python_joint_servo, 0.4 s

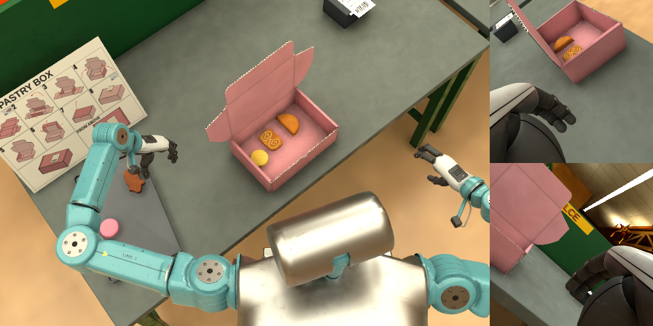R joints -36 78 18 124 152 -4 -87, 447 -298 130, 46 33 -82, 67 47 57, 60, tips 15 9 124, 21 84 125, 5 84 125. L joints 82 80 -72 93 107 -74 -35, 444 427 161, -24 7 -97, -65 73 21, 72, tips 15 -4 125, 22 -90 125, 4 -91 125. Torso joints 266. Base. Camera -154 96 1527, 40 6 -91, 1 -100 -6
right.servo_j([-0.637, 1.364, 0.313, 2.165, 2.661, -0.063, -1.520])
right.gripper.move(0.060)
right.move_thumb(0.015, 0.009, 0.124)
right.move_index(0.021, 0.084, 0.125)
right.move_middle(0.005, 0.084, 0.125)
left.servo_j([1.424, 1.398, -1.261, 1.627, 1.869, -1.295, -0.606])
left.gripper.move(0.072)
left.move_thumb(0.015, -0.004, 0.125)
left.move_index(0.022, -0.090, 0.125)
left.move_middle(0.004, -0.091, 0.125)
torso.move(0.266)
base.move(0.000, 0.000, 0.000)

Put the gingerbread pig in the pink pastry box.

right.servo_j([-0.631, 1.365, 0.307, 2.164, 2.661, -0.062, -1.521])
left.servo_j([1.340, 1.337, -1.327, 1.165, 2.147, -1.286, -1.376])
left.move_thumb(0.015, -0.003, 0.125)
left.move_middle(0.004, -0.090, 0.125)
